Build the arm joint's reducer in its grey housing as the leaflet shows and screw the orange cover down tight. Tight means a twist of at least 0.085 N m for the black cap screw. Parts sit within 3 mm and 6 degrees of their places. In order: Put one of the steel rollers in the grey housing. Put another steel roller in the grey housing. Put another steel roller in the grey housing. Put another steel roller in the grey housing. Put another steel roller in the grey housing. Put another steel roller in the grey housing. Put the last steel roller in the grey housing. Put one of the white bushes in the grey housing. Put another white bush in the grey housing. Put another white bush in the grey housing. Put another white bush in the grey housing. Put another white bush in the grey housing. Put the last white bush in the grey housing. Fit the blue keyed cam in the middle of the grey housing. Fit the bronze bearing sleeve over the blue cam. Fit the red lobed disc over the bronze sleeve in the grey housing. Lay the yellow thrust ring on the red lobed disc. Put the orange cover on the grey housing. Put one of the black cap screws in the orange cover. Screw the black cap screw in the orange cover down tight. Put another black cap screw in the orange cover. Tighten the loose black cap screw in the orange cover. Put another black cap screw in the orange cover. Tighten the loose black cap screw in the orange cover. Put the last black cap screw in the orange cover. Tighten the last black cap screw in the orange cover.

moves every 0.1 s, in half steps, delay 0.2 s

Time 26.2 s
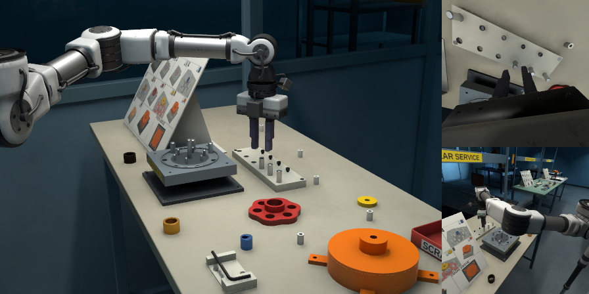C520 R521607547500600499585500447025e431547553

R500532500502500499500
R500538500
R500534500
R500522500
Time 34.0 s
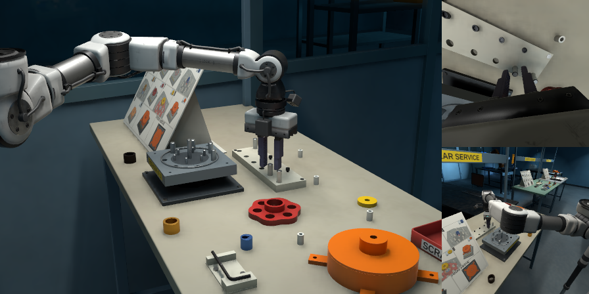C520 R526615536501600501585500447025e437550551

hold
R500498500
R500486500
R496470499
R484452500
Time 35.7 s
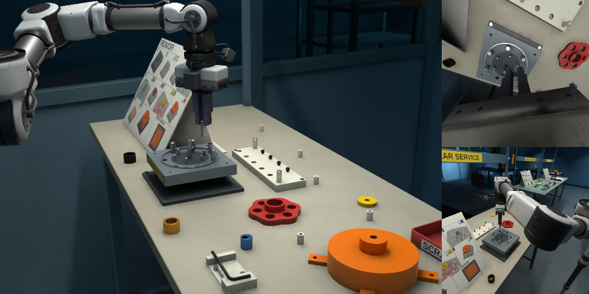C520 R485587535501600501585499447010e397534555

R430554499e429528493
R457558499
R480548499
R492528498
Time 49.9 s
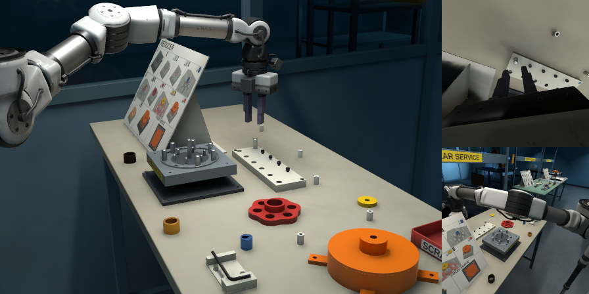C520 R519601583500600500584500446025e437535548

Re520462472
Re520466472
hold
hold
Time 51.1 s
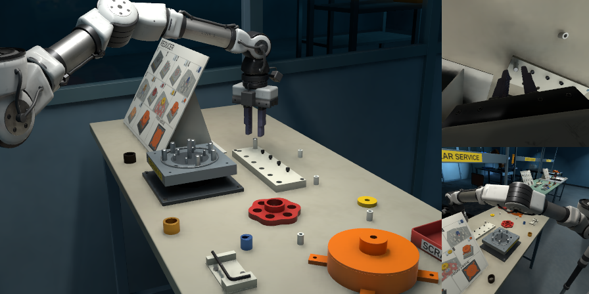C520 R519612584500600500584500446025e441531544

R500508500
hold
R502500499500500500481
R500500500
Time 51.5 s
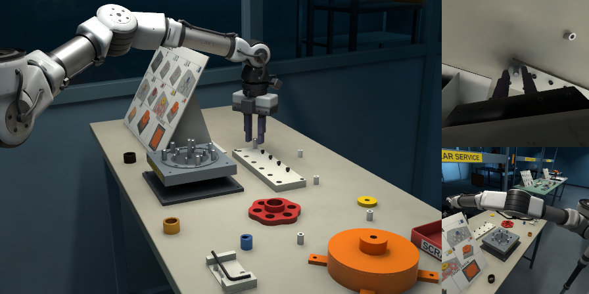C520 R519615584500600500585500447025e440536546

R500500500
hold
hold
hold
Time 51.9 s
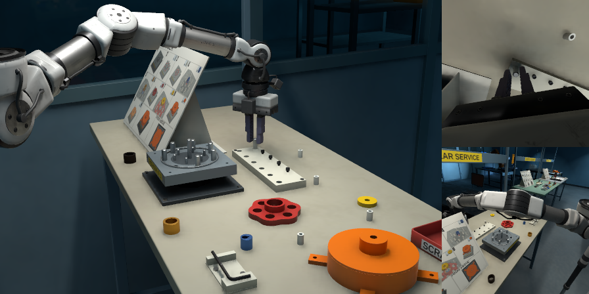C520 R519615584500600500585500447012e440536546

R500492500
R500478500e491500504
R494462492e476496510
R481452478e458490516
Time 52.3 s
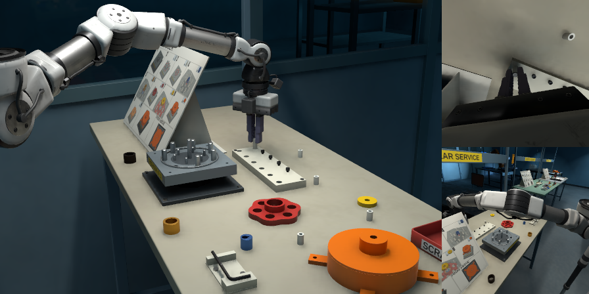C520 R519614584500600500584500446010e440536546

R464448457e437480520
R449450436e419482524
R440456424e408496527
R437458421e411504523
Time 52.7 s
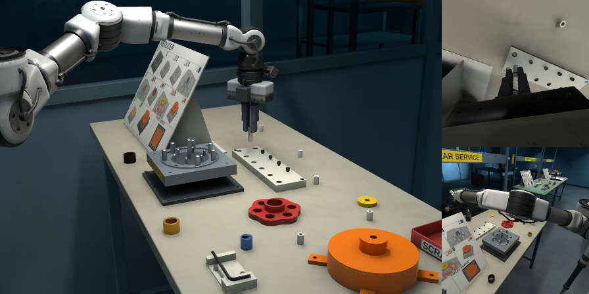C520 R515605578500600501585500447010e432534549

R435458420e416508519
R435458420e424504512
R435458418e431492504
R435460418e437500504
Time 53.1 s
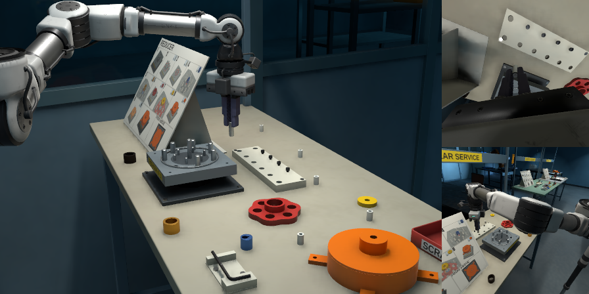C520 R500595560500600501585500447010e410533554

R433464418e440496500
R433466418498500499500
R433478418
R433496418
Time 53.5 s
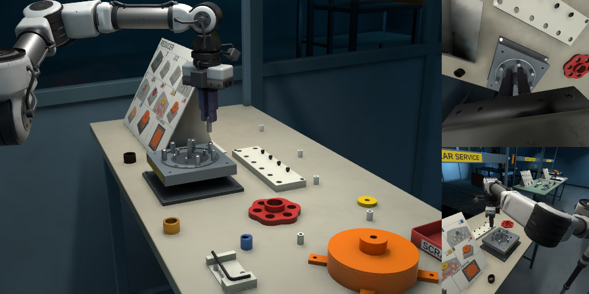C520 R489588545500600501585500447010e401533555

R440522424e458494493
R448548434
R462560450
R475556468
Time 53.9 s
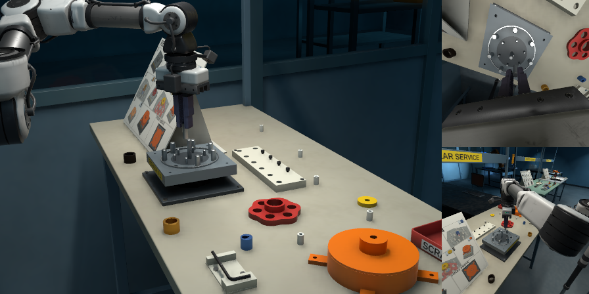C520 R477589530501600501584500447010e390530553

R488538484
R496520493
hold
R500500500
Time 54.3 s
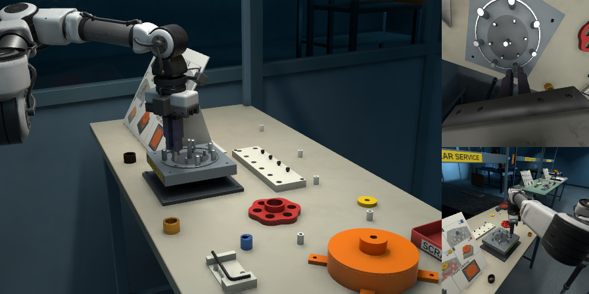C520 R472599524501600500585500447010e387533554

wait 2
R499504502501500502500
R499508504
R499510502
R500508500
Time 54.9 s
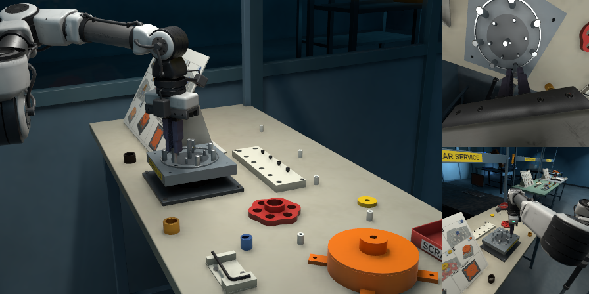C520 R472600524500600501585501447010e387534554

R500508500
R502508501
R502510501
R500510500
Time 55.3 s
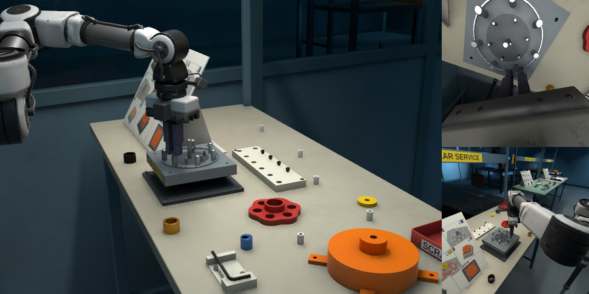C520 R472601524499600501585501447010e387534554

R500510500
R500508500
R500508500
R500508500
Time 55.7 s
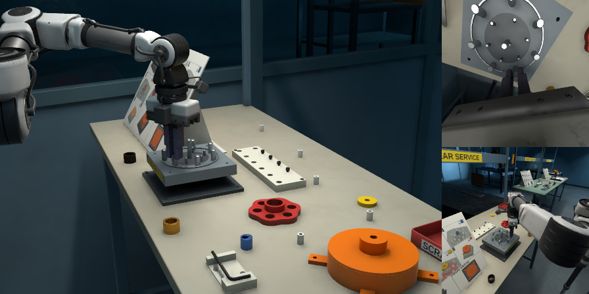C520 R472603524499600501585501447010e388536555

R500506500
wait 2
R500502500500500500510
R500502500500500500506
hold
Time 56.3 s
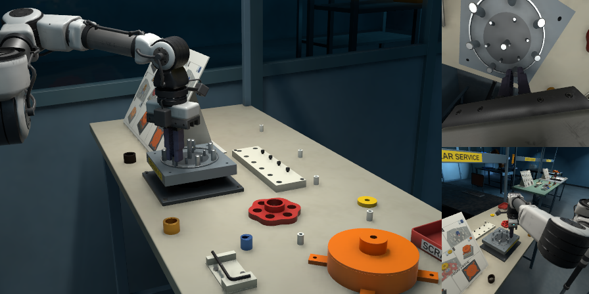C520 R472604524499600501585501447010e388536555

hold
R500492500500500500509e501488496
R500476500
R512458501
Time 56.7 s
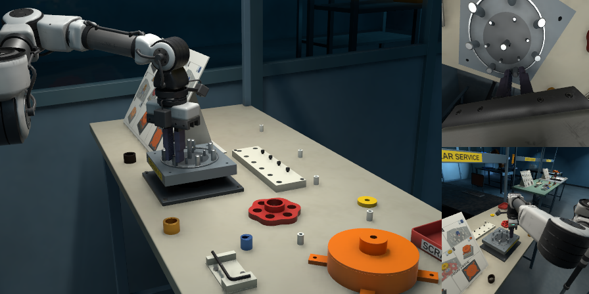C520 R472604524499600501585501447016e388536555

R530444504500502500500
R552450506500506500500
R569470506500510500500
R583496506500514500500e584500502
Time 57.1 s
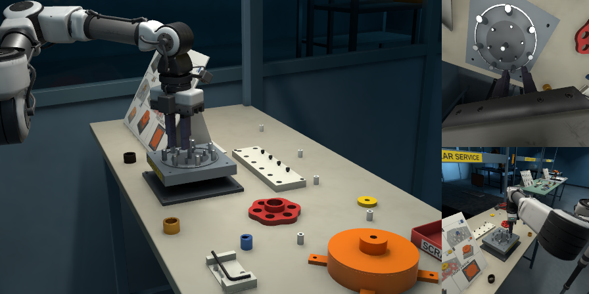C520 R476596525500600501584501446025e390533554

R597514508500518500500e595510501
R603524509500520500500e600518498
R605526510500520500500e601528496
R607528511501518498500e598528491
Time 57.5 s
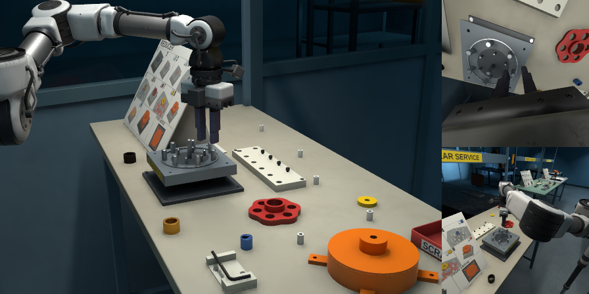C520 R493595526499600500578501437025e406532554

R605532510501518498500e595528485
R605534510501520498500e593532480
R605534510501520498500e592536475
R605534510501520498500e591536469
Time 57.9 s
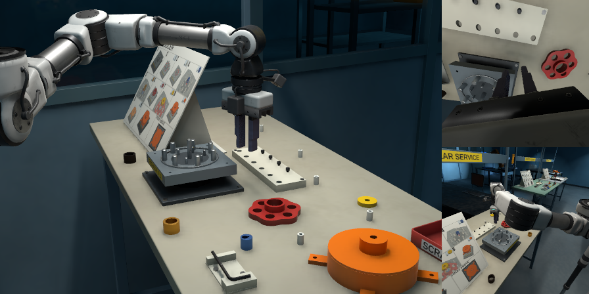C520 R514601528499600500569501428025e426538553

R603534509501520498500e591536463
R601534511501518498500e589532456
R597532510501514498500
R583530508501508498500
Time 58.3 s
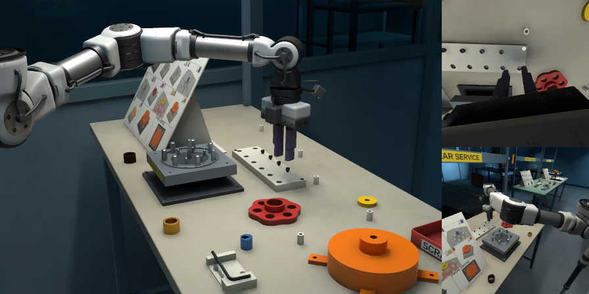C520 R535608530499600500558500419025e445545546

R562526507
R538520506
R518510503
hold
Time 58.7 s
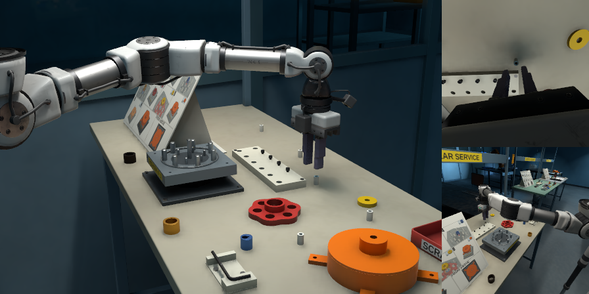C520 R550613531499600499554500416025e460551537

hold
hold
R499518502
R500534500
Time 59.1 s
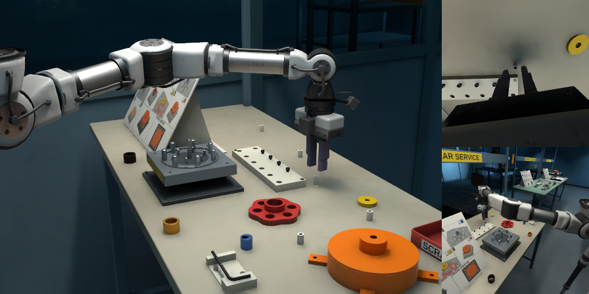C520 R552614532500600500554500416025e462553535

R500542500
R501536498e500510500
R500522500
hold
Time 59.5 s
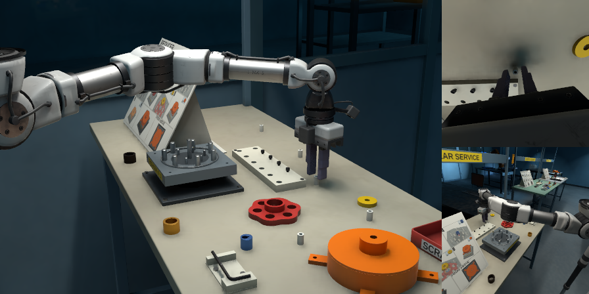C520 R552620532500600500554500416025e462555536

hold
R500500500500500500481
hold
hold
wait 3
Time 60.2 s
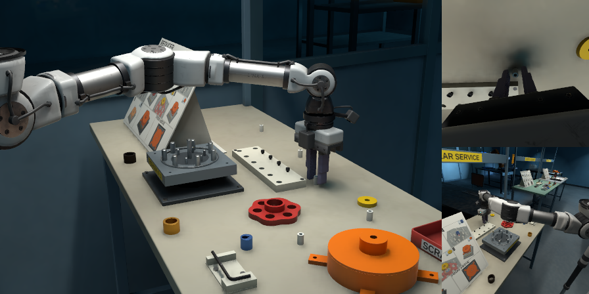C520 R552622532500600500554500416018e462556535

R500496500
R498478499
R496460501
R482454504
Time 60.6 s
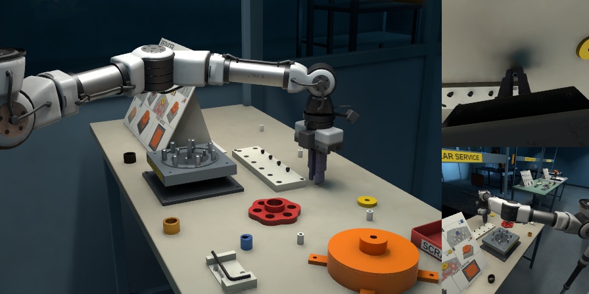C520 R552622532500600500554500416011e462556535

R465458505
R440462508
R416464512e422466551
R401466514e407464553
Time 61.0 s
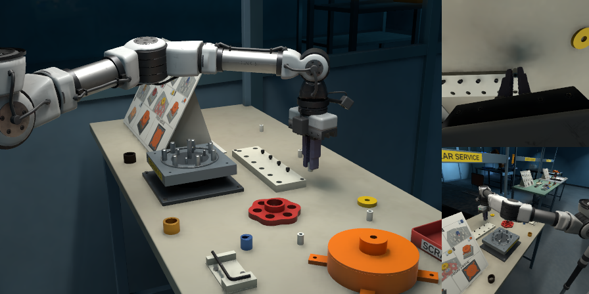C520 R547613532500600500554500416011e458552538

R396466515e402466548
R397466513e404470540
R397466513e402470533
R397464513
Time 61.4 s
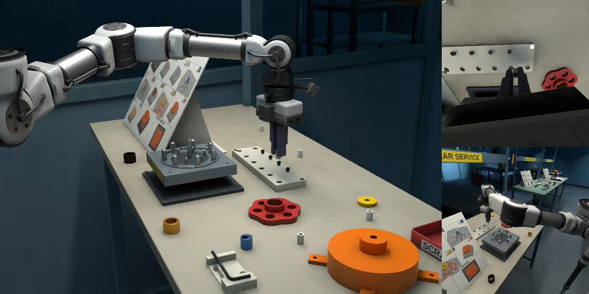C520 R527606535501600501554500416011e441545548

R396464515500502500500
R396464515
R399466514e400474508
R410472511
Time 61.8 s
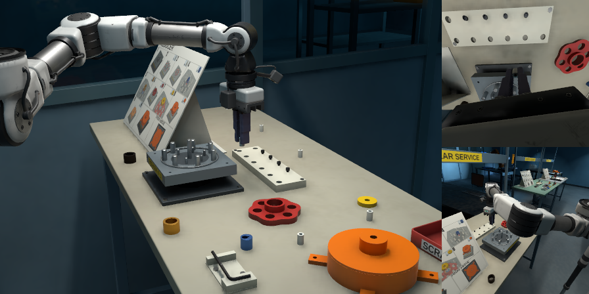C520 R507599538501600501554500416011e420539554

R427478509
R451498505
R472516505
R489534503
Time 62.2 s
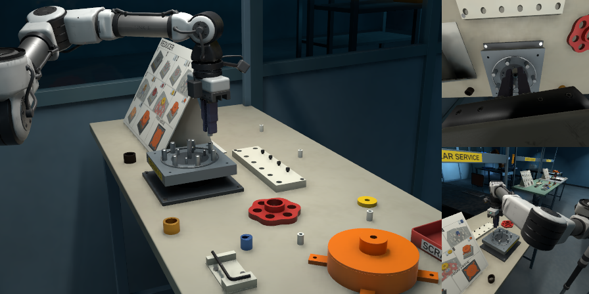C520 R490593540501600501553500415011e402536556

R498540501
R500528500
R500512500
hold
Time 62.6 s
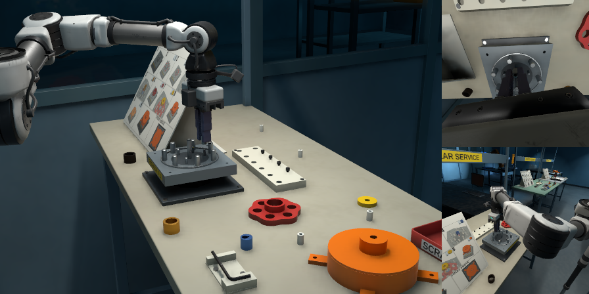C520 R488600540501600501553500415011e399539556

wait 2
R501502498
R499504498499498502500
R499506498499498504500
R501508498
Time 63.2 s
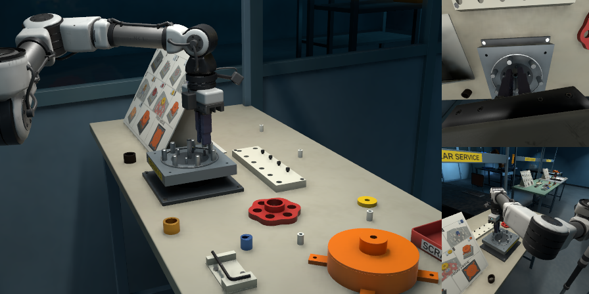C520 R488601540501600501553500416011e399540557

R500508500e500498500
R500508500e498498499
R500508500e500500500
R500510500e499506502
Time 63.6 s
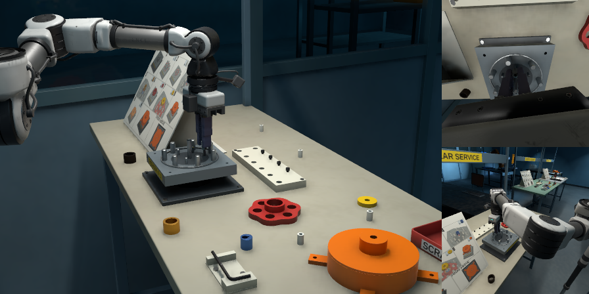C520 R488602540499600500554501416011e400540557

R500512500e499506502
R500514500e499506502
R500512500e498504501
R500510500
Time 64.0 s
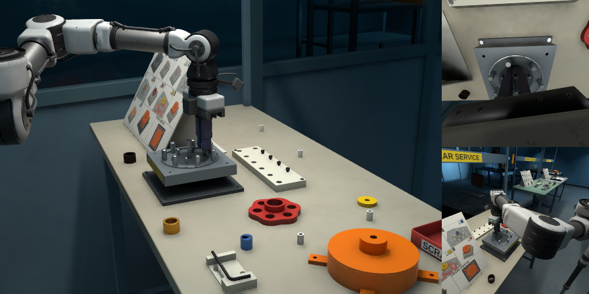C520 R488604540499600500554501416011e400540557

R500508500
hold
hold
R500502500500500500510
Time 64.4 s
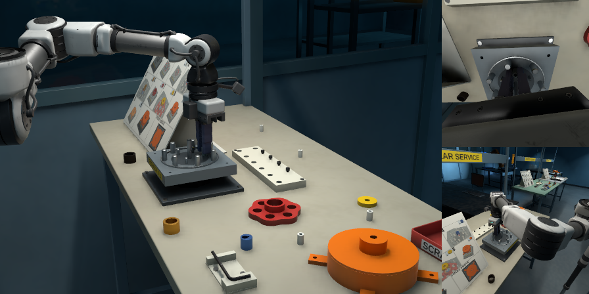C520 R488606540499600500554501416011e400541557

R500502500500500500506
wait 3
R500500500
R500496500500500500509
R500484500
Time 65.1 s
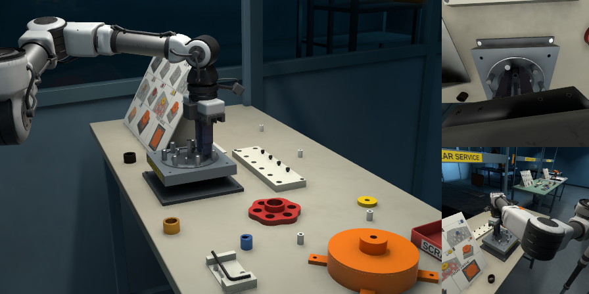C520 R488606540499600500554501416017e400541557

R500468500
R499448502
R503438503e496470493
R512450508501500498500e504474493
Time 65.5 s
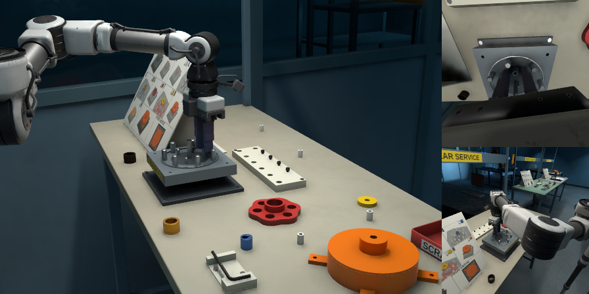C520 R488603540499600500554501416026e400540557

R524472513
R545498527501500496500
R568516541504500495500
R584528550504500495500e566520501
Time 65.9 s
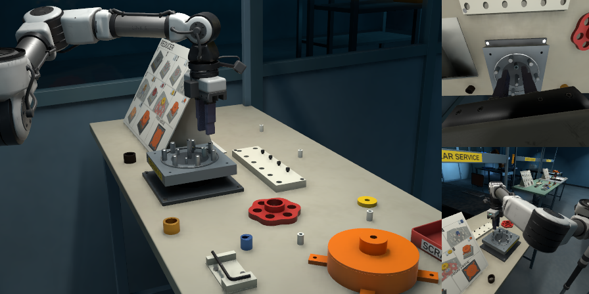C520 R490594541500600501554500416026e401536556

R591532554504500495500e575522498
R594532557504500493500e574526495
R596534557505500491500e577530492
R596532557506500491500e576530488
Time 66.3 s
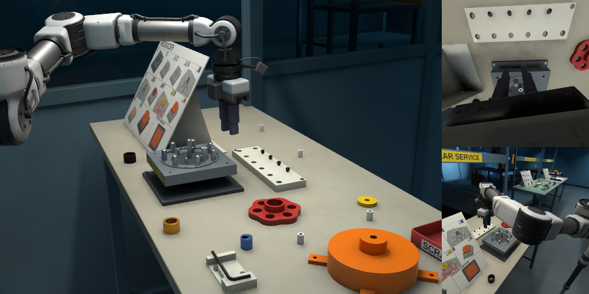C520 R505598551503600502554500416026e413540556

R596534557506500491500e581532483
R596534557506500493500e583532475
R594534557504500493500e591534469
R591530554504500493500e589534462
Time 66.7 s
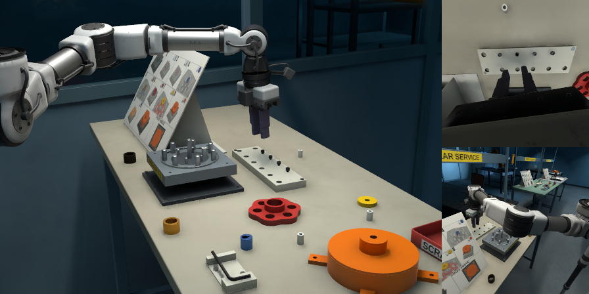C520 R524604562508600505554500416026e429546553

R586528550504500493500e591532454
R570526540
R548524530
R525514515
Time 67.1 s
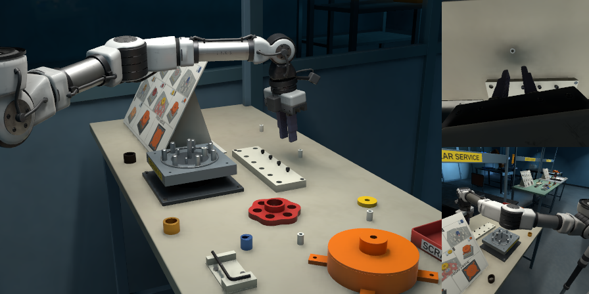C520 R544611574512599507554499416026e452554543

R511504507
hold
hold
hold
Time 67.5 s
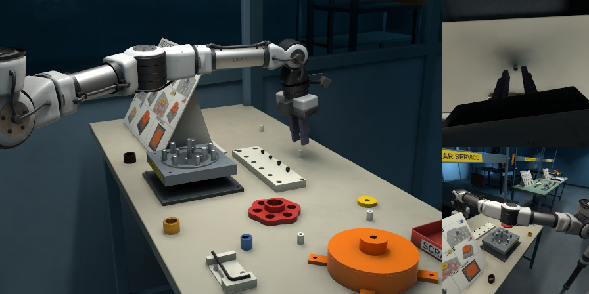C520 R548614577513599507554499416026e457556540

R500518500502500501500
R500536500
R501544498
R500536500
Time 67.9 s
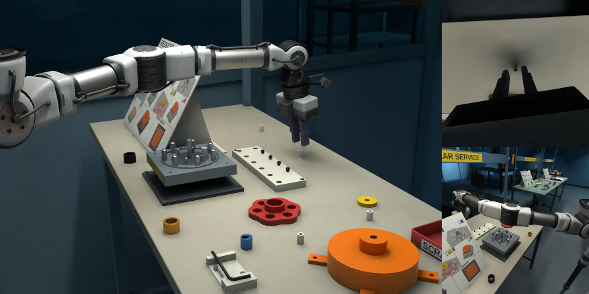C520 R548616577513599508554500416026e457556540

R500520500
R500510500
hold
R500500500500500500480
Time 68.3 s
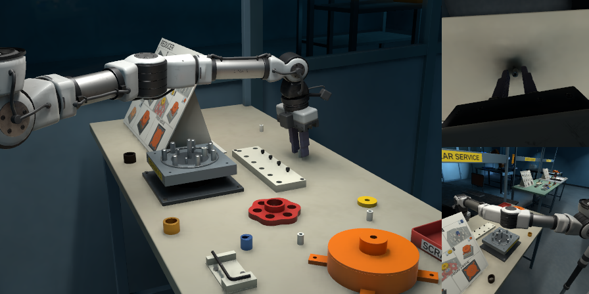C520 R549622577513599508554500416026e457560540

hold
hold
hold
hold
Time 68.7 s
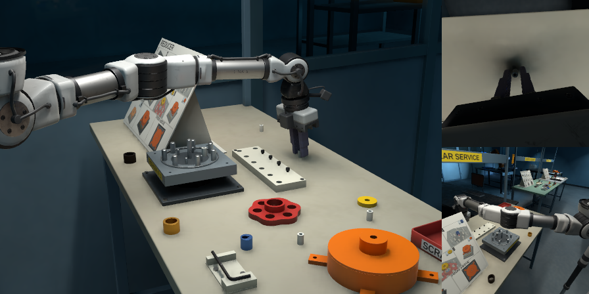C520 R549622577513599508554500416011e457560540

hold
R498496499
R495480496
R486460490
R464454472e444462537
R439458457e412458551
